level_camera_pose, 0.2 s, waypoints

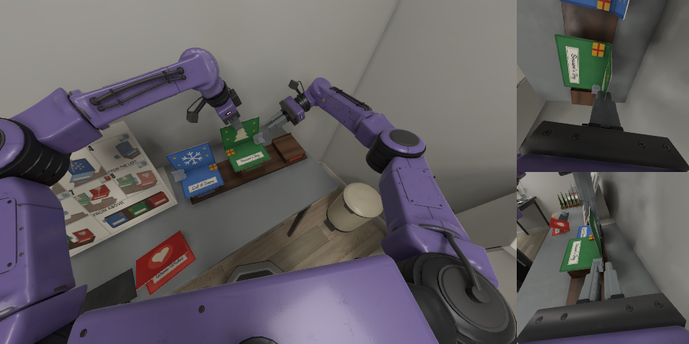R 45 441 507, -83 42 -37, -43 -4 90, 12. L -69 384 444, 29 93 21, -43 -8 90, 0. Base. Camera 574, 0 83 56, 100 0 0
R511610377417542463457496590012 L483596361529593521457492590000 B500500500

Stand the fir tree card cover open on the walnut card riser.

L483596361529593521457492590024
